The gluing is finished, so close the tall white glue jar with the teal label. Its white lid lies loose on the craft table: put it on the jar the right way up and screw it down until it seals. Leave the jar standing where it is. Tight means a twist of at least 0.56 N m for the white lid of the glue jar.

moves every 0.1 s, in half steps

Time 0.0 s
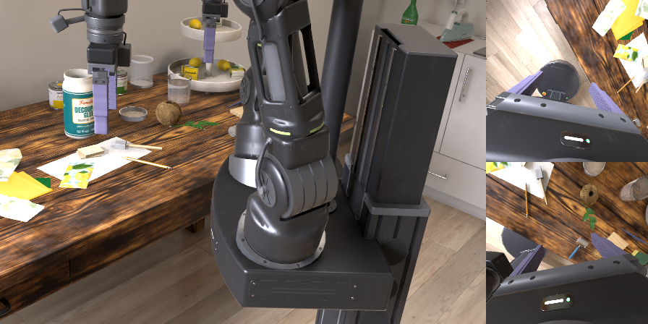C527 R489620653500600500492500600110e527534579 L448613512500600500493500600110e516534463

R502498499 L500498497
R502502499 L500502497
R500512497e500514500 L502514499e500514500
R502524496e500528497 L503526498e502528499
R502536496e500538497 L502536496e502538499
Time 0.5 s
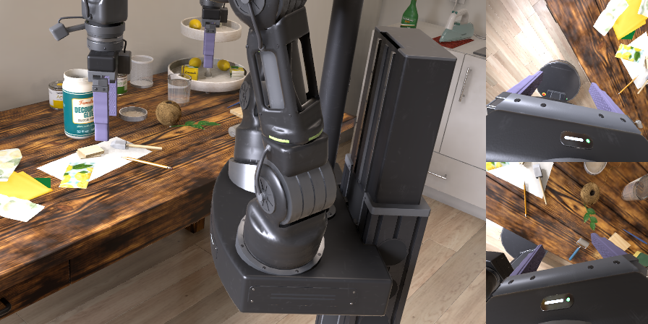C527 R489624653500600500492500600110e527537579 L449618512500600500492500600110e516537463

R502544499e500540500 L500546497e500540500
R502548499e500540503 L502550499e498540501
R502542499e501540502 L502542499e500540500
R500538497e502540499 L500538497e500540500
R500538497e499540498 L500538497e500540500
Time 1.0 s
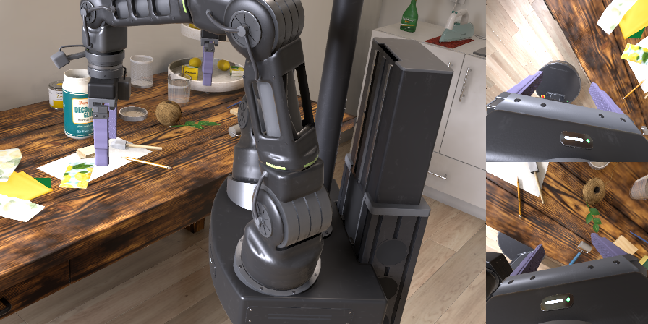C527 R489637653500600500492500600110e527548580 L448630512500600500492500600110e516548463

R502538499e500540500 L503538498e500540500
R502536499e500540500 L502538499e502540499
R500536497e502540499 L502538499e500540500
R500538497e502540499 L500538497e500540500
R502538499e499540498 L500538497e502540499
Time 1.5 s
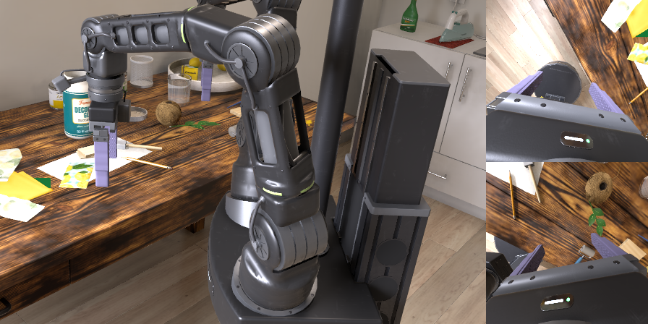C527 R489648653500600500492500600110e527559580 L448642512500600500492500600110e516559463

R503538498e499540498 L502540499e502540499
R502536499e502540499 L502538499e502540499
R500528497e502540499 L502530496e502540499
R500518497e500532497 L502518496e502532499
hold
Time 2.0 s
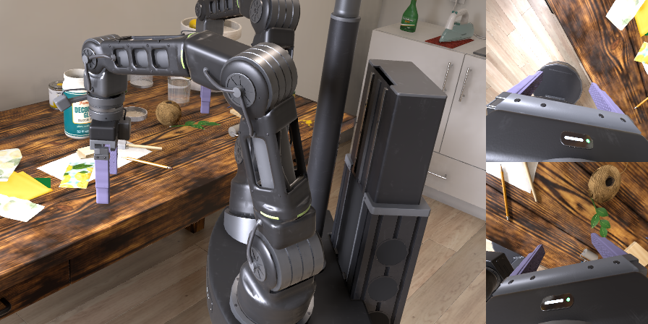C527 R489656652500600500492500600110e527570579 L449650512500600500493500600110e516570463

hold
R502498499
hold
hold
R487498507502506503500
R470496517502512506500
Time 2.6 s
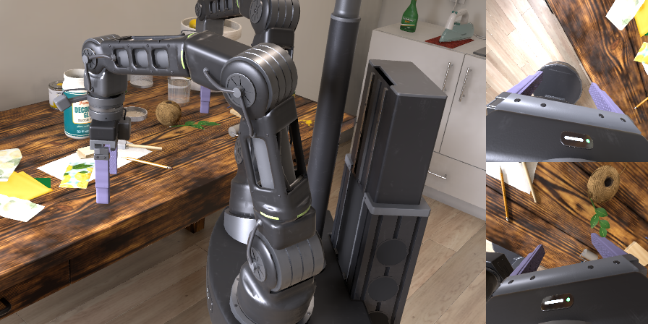C527 R488656653499600501494499600110e527570580 L449650512500600500492500600110e516570463

R444492532503520510500
R423490547503528515500
R409492555506532518500
R404496559507534520500
R404506559507536520500
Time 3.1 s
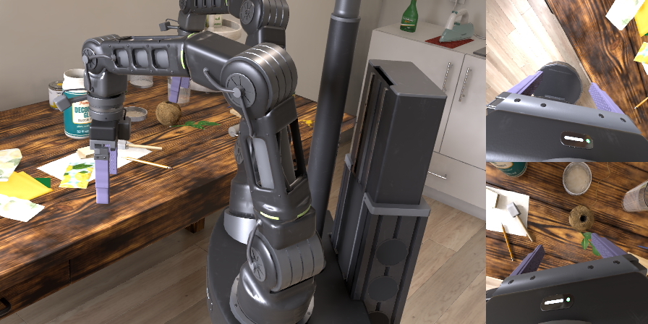C527 R466655667486599505521497598110e521575593 L448650512500600500492500600110e516570463

R405518560507536520500
R405528560507534520500
R409530558507532520500
R426526548507528517500
R446520534505522514500
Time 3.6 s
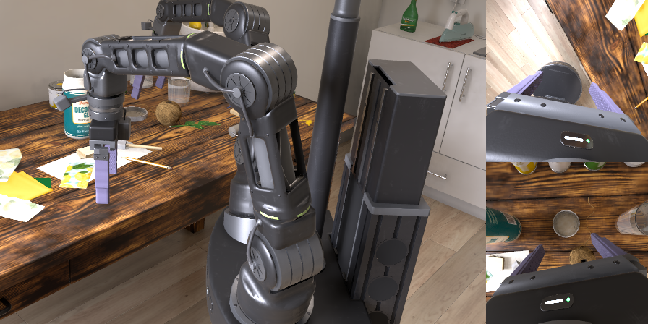C527 R442662682474595516550499586110e512585606 L448650512500600500492500600110e516570463

R471510518503512508500
R490502507
hold
R502498499501500502500
hold
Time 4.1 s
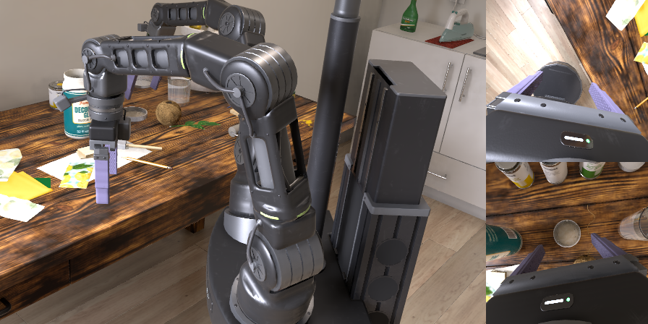C527 R437664685472594519555500584110e510587608 L448650512500600500492500600110e516570463

hold
hold
hold
R503496498
R505494497
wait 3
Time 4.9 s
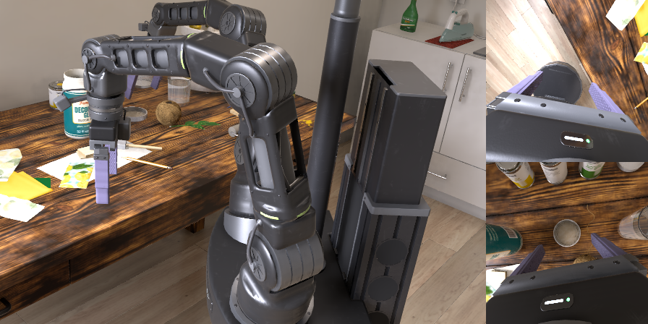C527 R438663685472594519555500584110e511586607 L448650512500600500492500600110e516570463

R498508501
R495518503
R492534506
R486548508
R483558510
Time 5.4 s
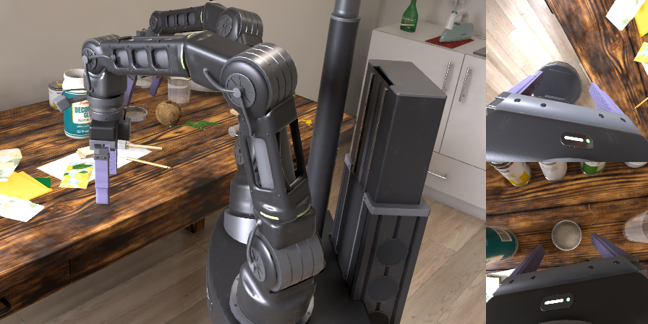C527 R435671687472594519555500584110e508589610 L448650512500600500492500600110e516570463

R483558510
R486550508
R490540507
R495524503 L502498499
R498508501501500502460
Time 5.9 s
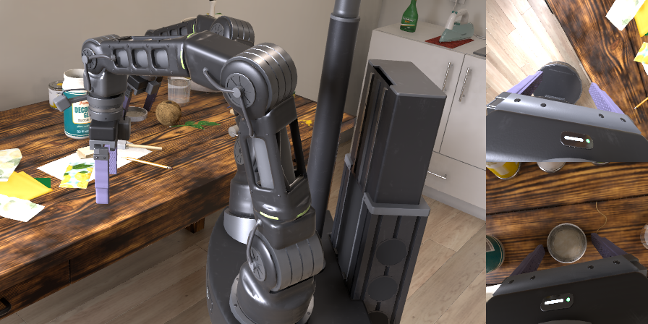C527 R432684689472594519555500584110e504596615 L448650512500600500492500600110e516570463

hold
hold
hold
R502498499
hold
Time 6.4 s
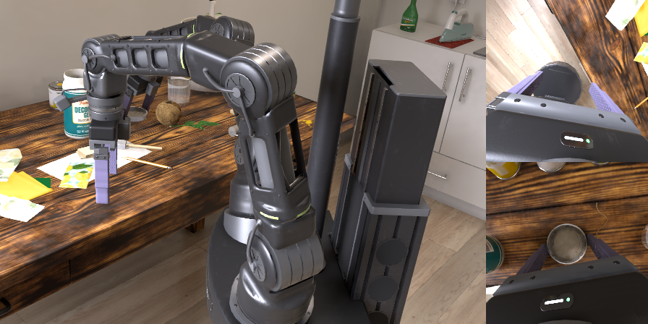C527 R431684689471594519555500584089e504595615 L448650512500600500492500600110e516570463

hold
hold
hold
Le507498510
Le512498521
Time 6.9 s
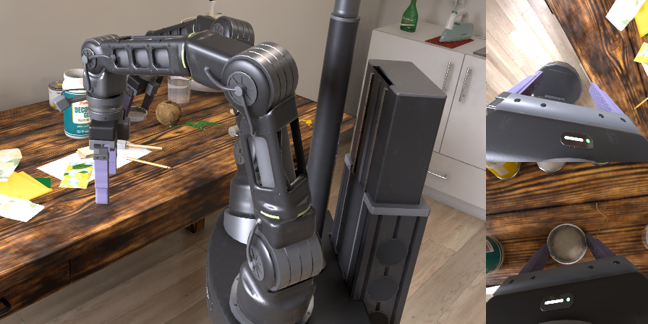C527 R431684689471594519555500584087e504595615 L448650512500600500492500600110e517570464

Le516498526
L502500499e517498527
Le517498530
Le518500532
Le519502533
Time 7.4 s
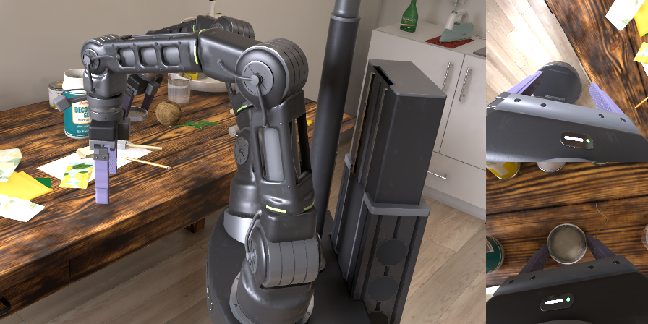C527 R431684689471594519555500584087e504595615 L448650512500600500492500600110e521569471

R502484496 L495496511501504504500e517502530
R501462494500498500500 L484494533502508513500e512502523
R501426477500492503500 L467490570506518525500e510504527
R502388454500482507500 L443484617510528542500e509508540
R503372429499470513500 L421476655513536552500e503516559
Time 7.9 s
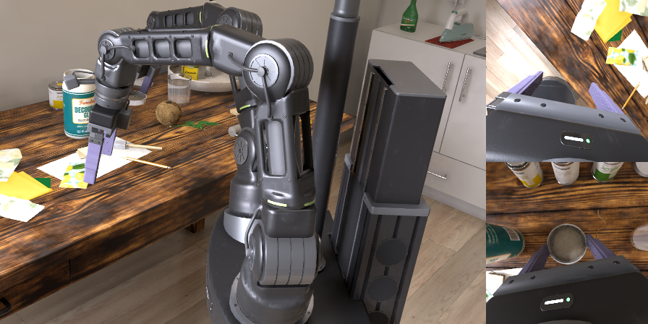C527 R431665682466592516546501589087e509589610 L438647533477597507510495599110e524571480

R501382406499460516500 L407472680515540558500e493526576
R500404394499456516500 L406472685516540560500
R501432391497454517500 L420470673516540560500
R501448388497454517500 L445466650517542562500
R501452388498454518500 L476464621518542563500
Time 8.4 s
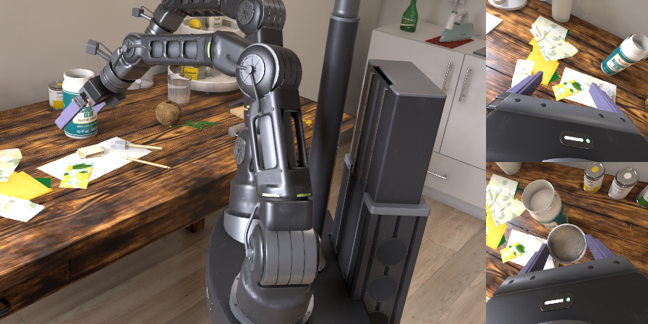C527 R431644653448586498506506600087e520575592 L417640579438570535549500587110e522578499

R504452389498454518500 L511464588517542562500
R507454389498454518500 L542462559517542562500
R506454388498454518500e517486456 L567462536517542562500
R506452388497454517500e514490461 L586464517516542560500e560490484
R506454392497454517500 L586466514514540557500e532490482
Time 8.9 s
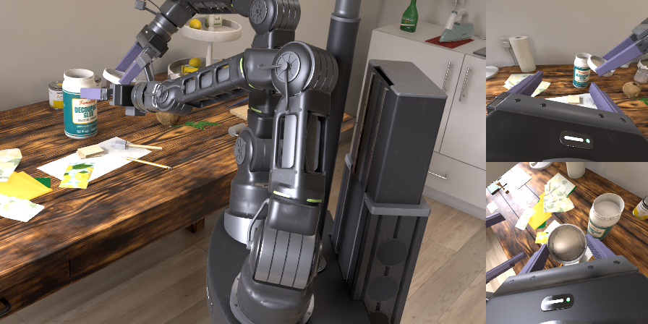C527 R433632623441576474463503593087e527570578 L433630591432523569573525563110e537576497

R504458399499458516500 L570468519514536554500e500496493
R503468422499468513500 L552476522511530543500
R504480450499478508500 L534486513507520527500
R504488475498488504500 L519492506505510514500
hold
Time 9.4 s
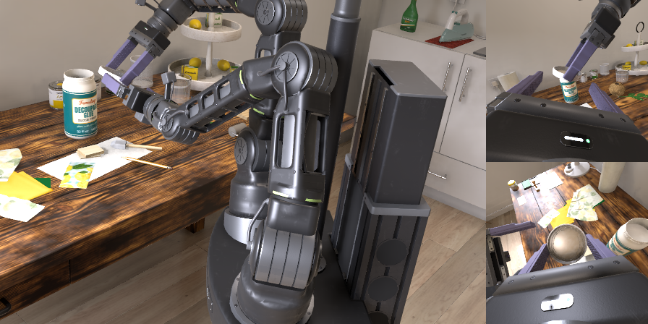C527 R433626609442571460443500583087e530569573 L443625595443500582575542551110e537577497

hold
hold
R500498497
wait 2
R500500497 L502496496
hold
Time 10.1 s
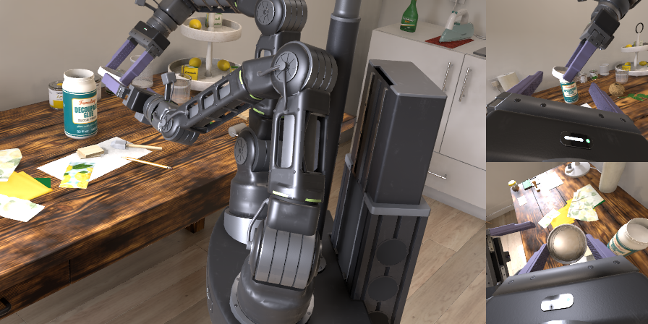C527 R433626608442571460444500583087e530569573 L443625595443500582575542551110e537576497

R500498497
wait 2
L493498510
L485498523
L474496539
L464494553
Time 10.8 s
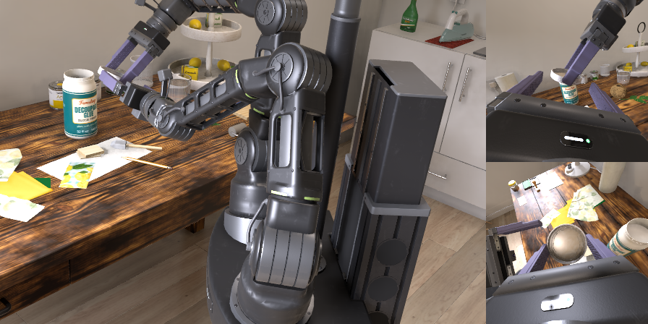C527 R433626608442571460444500583087e530569573 L439625601443500582575542551110e534579501

L464494556
L468494548
R500498497 L479494530
L490496514
hold
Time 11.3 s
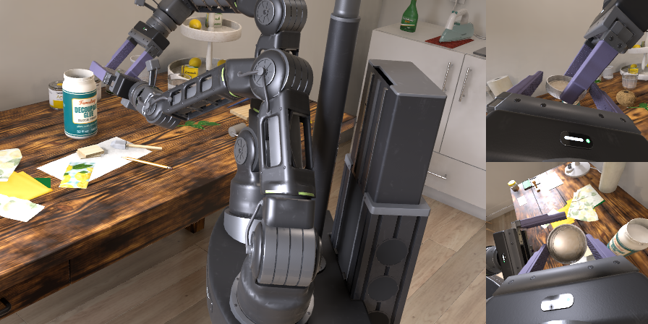C527 R433626608442571460444500583087e530569573 L432624612443500582575542551110e528584508

hold
L500498497500500500460
hold
hold
hold
hold
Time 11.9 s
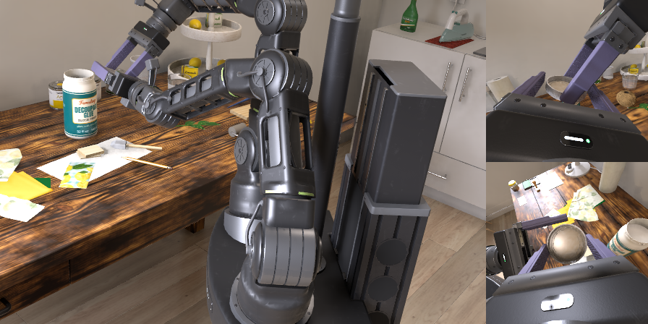C527 R433626608442571460444500583087e530569573 L432624612443500582575542551095e528584508

hold
hold
hold
R502498499500500500521
hold
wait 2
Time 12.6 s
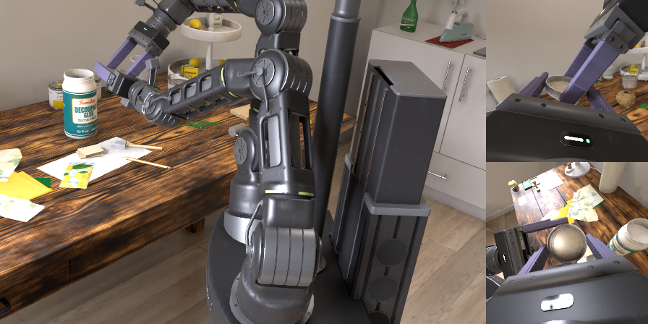C527 R433626608442571460444500583093e530569574 L432624612443500582575542551087e528584508

hold
hold
R504496499
R519478509
R531460520
